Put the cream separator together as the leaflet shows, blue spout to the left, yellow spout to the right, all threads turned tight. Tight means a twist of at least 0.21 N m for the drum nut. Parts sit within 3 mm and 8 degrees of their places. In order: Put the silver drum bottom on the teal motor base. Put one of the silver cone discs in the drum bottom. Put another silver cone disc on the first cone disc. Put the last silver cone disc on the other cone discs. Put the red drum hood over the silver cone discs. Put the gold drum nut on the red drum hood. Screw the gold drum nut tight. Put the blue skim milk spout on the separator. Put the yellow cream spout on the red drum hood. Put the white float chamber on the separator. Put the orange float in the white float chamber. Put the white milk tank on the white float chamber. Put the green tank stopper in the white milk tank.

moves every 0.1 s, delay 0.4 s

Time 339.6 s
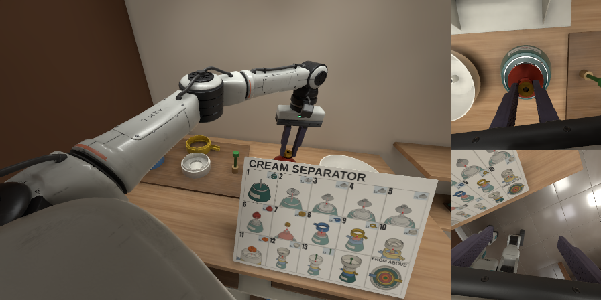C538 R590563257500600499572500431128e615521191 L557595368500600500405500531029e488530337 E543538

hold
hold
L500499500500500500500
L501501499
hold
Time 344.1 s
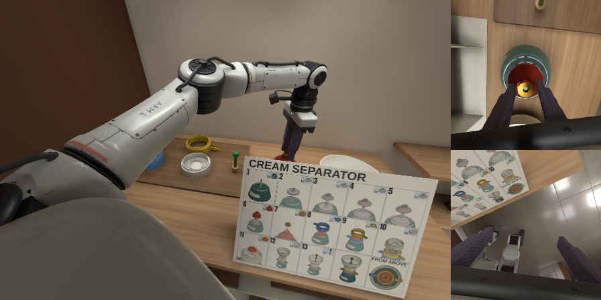C538 R590563257500600499572500431128e615521191 L556595369500600500493500600042e488525336 E543538

hold
hold
hold
L500500501500502500500
L500500501500512500500
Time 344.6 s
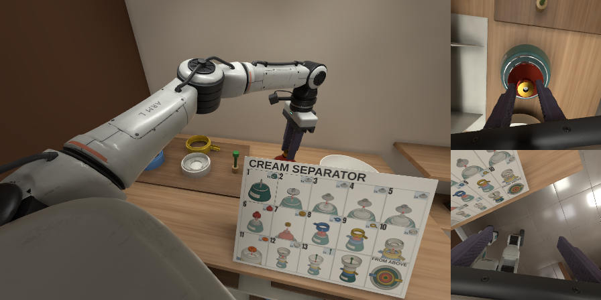C538 R590563257500600499572500431128e615521191 L557595369501600500493500600030e488525336 E543538

L500500501500525500500
L500500500500538500500
L500500500500548500500
L500500500500552500500e501500500
L500500500501553500500
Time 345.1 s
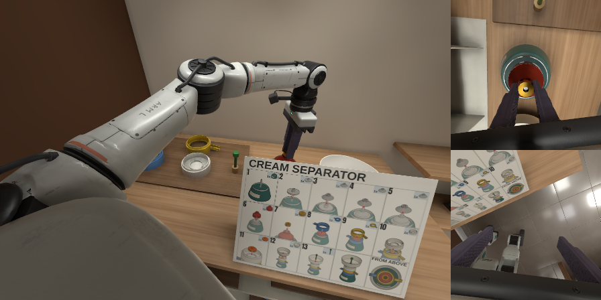C538 R590563257500600499572500431128e615521191 L557595369501600500506500600029e488526336 E543538

L500500500501553500500
L500500500501553500500
L500500500501553500500e500499500
L499500500501553500500
L499500500501553500500
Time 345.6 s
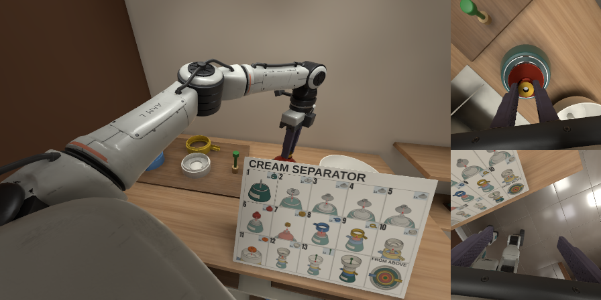C538 R590564257500600499572500431128e615521191 L557595369501600500578499563029e488527337 E543538

L499500500500553500500
L499500500500552501500
L499500500500552501500e500501499
L499500500500553500500
L499499500501553500500
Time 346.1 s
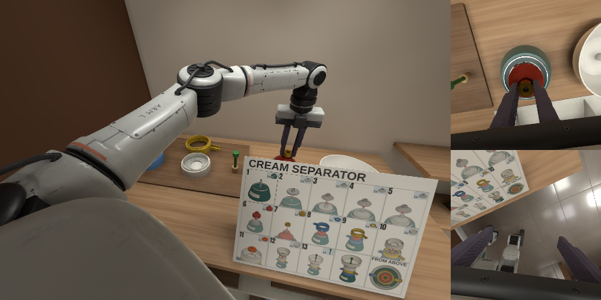C538 R590563257500600499572500431128e615521191 L557595369501600501595499468029e488528337 E543538

L499499500501553500500e499498500
L498499500501553501500
L498499501501553501500
L499499501501553501500
L499499501501553500500
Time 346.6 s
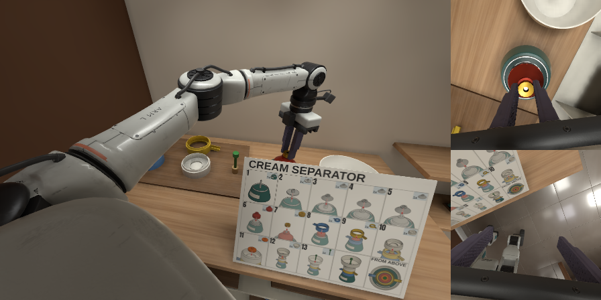C538 R590564257500600499572500431128e615521191 L557595369501600500523500403029e488530337 E543538

L499499501501552500500e499500501
L499499501501552500500
L499499501501553500500
L499499501501553500500e499498500
L499499501501553500500
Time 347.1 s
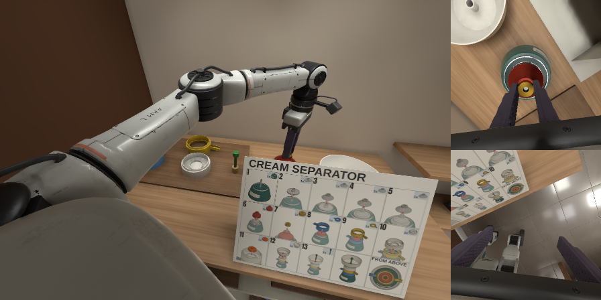C538 R590563257500600499572500431128e615521191 L557595368501600500430500429029e488530337 E543538

L499499501501553500500
L499499501501551500500
L499499501500542500500
L499499501500531500513e501498500
L500499501500517500500
